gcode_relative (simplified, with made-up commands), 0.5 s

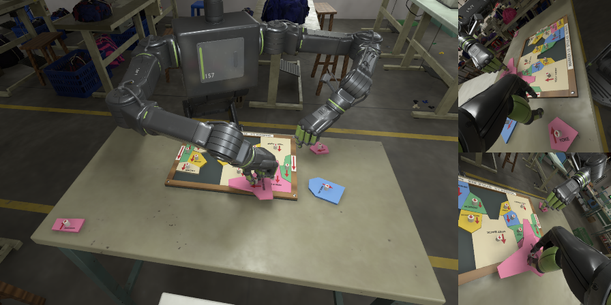R 518 -15 70, 2 0 -100, -38 92 0, 1, tips 15 36 125, 16 58 126, 7 44 65, -10 42 58, -21 41 52. L 412 195 58, 1 -3 -100, -8 100 -3, 14, tips 15 -26 125, 15 -68 126, 7 -43 74, -10 -40 66, -22 -41 58. Base. Camera 950 -190 608, -71 17 -69, 26 96 -3

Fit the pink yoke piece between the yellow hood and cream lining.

T1 G91 G1 X-98.0 Y18.6 Z0.2 A-0.7 B-0.8 C38.0 S0.0
T2 G91 G1 X-11.5 Y56.4 Z-8.1 A-0.4 B-0.1 C-16.4 S13.9
T2 M100 (little) 0.2 1.0 0.3
